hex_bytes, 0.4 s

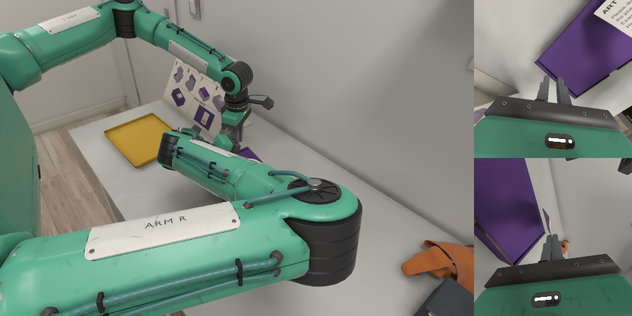R 49 484 530, 83 47 30, 41 -88 25, 0. L 13 528 695, 4 100 2, -41 4 -91, 16. Base. Camera 660, 1 65 76, 100 -2 0

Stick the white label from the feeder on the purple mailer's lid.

93F6D77F68047EC804FFF801800800800800800DB8800800800
